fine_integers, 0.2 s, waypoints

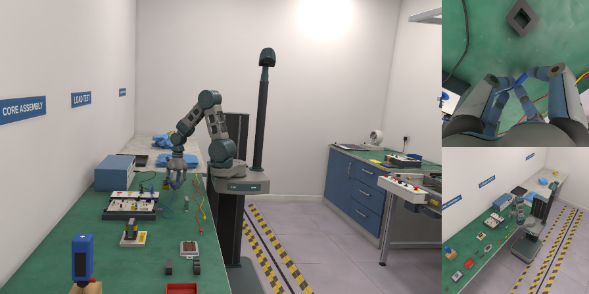R 66 -316 49, 7 -1 -100, 18 98 0, 4, tips 0 -13 159, 44 0 157, 0 10 157, -32 0 157. Base. Camera 1808 -324 607, -97 14 -18, 13 99 6
6559,-31555,4938,2780,30579,-120,388,0,-1282,15859,4373,0,15740,0,1005,15687,-3173,0,15690,0,0,0

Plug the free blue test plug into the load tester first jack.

6597,-31599,5110,2775,30561,-83,0,0,-739,15713,4271,0,15766,0,449,15414,-3143,0,15703,-1,0,-1
